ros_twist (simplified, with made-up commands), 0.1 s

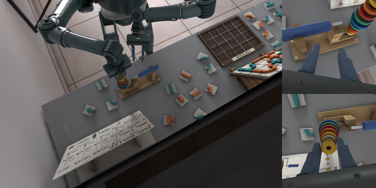R 511 -104 209, 0 0 -100, -35 94 0, 31. L 407 1 151, 68 -17 -71, -24 -97 1, 36. Base. Camera 897 -70 981, -34 5 -94, 21 98 -2

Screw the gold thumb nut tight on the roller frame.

right_twist: {linear: {x: 0.000, y: 0.000, z: 0.000}, angular: {x: 0.00, y: 0.00, z: 0.00}}
right_gripper: {position: 0.015}
left_twist: {linear: {x: 0.000, y: 0.000, z: 0.000}, angular: {x: 0.00, y: 0.00, z: 0.00}}
left_gripper: {position: 0.036}
cmd_vel: {linear: {x: 0.000, y: 0.000}, angular: {z: 0.00}}
